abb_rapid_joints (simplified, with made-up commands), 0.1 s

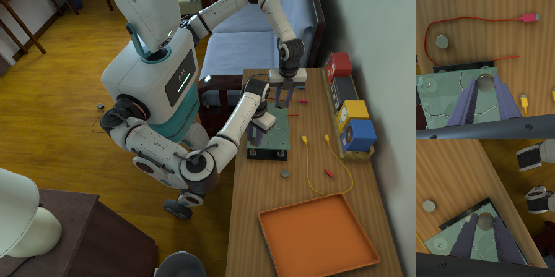R joints 93 18 -89 100 -87 92 -162, 410 -21 110, 0 0 -100, -91 43 0, 31. L joints 119 36 -125 99 -68 71 160, 471 191 109, 0 0 -100, 96 29 0, 31. Torso joints 296. Base. Camera 524 -527 861, -31 50 -81, 92 37 -12
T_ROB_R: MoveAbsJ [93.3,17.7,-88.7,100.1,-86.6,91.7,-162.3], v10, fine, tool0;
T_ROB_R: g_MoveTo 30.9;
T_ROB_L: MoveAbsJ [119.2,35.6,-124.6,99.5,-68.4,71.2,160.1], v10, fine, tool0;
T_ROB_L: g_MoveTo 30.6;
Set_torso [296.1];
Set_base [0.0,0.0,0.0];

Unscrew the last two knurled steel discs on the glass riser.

T_ROB_R: MoveAbsJ [93.3,17.7,-88.7,100.1,-86.6,91.6,-162.4], v10, fine, tool0;
T_ROB_R: g_MoveTo 45.9;
T_ROB_L: g_MoveTo 45.6;
